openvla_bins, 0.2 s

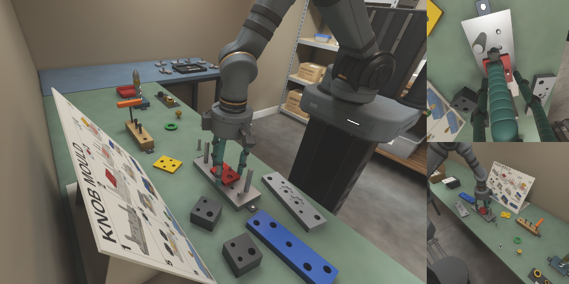R 32 85 627, -7 83 55, 41 -48 78, 74. Base. Camera 1266, 7 -83 -55

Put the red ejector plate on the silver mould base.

128 127 128 128 128 128 153 128 128 128
